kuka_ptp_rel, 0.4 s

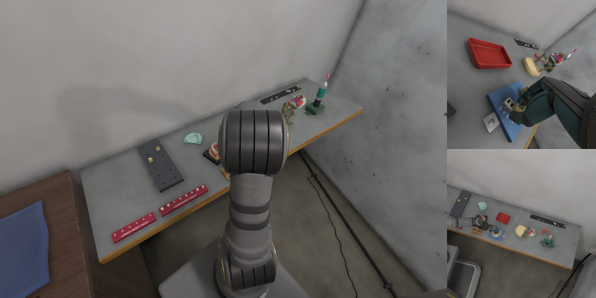R joints 28 11 -16 122 -49 22 75, 343 -329 36, 0 -1 -100, 24 -97 1, 12, tips 13 22 104, 13 57 105, 6 36 62. Torso joints 457. Base. Head -39 48. Camera 1 108 608, 52 -43 -74, -63 -78 0

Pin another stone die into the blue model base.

PTP_REL {A1 -0.18, A2 -3.72, A3 1.82, A4 -1.10, A5 4.29, A6 4.94, A7 -4.24}
GRIP(12.1)
